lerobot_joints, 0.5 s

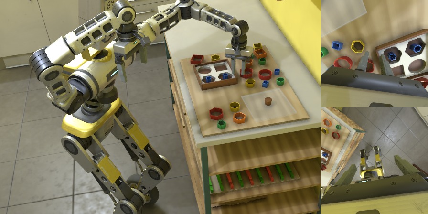R joints 160 28 -115 87 -31 107 -126, 315 -132 417, 0 0 -100, 0 -100 0, 110. L joints 116 72 -121 88 -77 83 -71, 437 437 73, 1 -8 -100, -99 -12 0, 32. Torso joints 336. Base. Camera 1130 -1105 1247, -47 63 -62, 85 52 -11
{"right_j1.pos": 160.4, "right_j2.pos": 27.7, "right_j3.pos": -115.2, "right_j4.pos": 86.8, "right_j5.pos": -30.8, "right_j6.pos": 107.4, "right_j7.pos": -125.7, "right_grip.pos": 100, "left_j1.pos": 115.9, "left_j2.pos": 72.3, "left_j3.pos": -120.9, "left_j4.pos": 87.9, "left_j5.pos": -77.5, "left_j6.pos": 82.5, "left_j7.pos": -70.7, "left_grip.pos": 29, "t1.pos": 335.5, "forward.pos": 0.0, "left.pos": 0.0, "turn_left.pos": 0.0}

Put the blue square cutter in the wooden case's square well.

{"right_j1.pos": 160.4, "right_j2.pos": 27.7, "right_j3.pos": -115.2, "right_j4.pos": 86.8, "right_j5.pos": -30.8, "right_j6.pos": 107.4, "right_j7.pos": -125.7, "right_grip.pos": 100, "left_j1.pos": 102.9, "left_j2.pos": 48.1, "left_j3.pos": -117.0, "left_j4.pos": 50.5, "left_j5.pos": -71.9, "left_j6.pos": 82.3, "left_j7.pos": -91.6, "left_grip.pos": 29, "t1.pos": 335.7, "forward.pos": 0.0, "left.pos": 0.0, "turn_left.pos": 0.0}
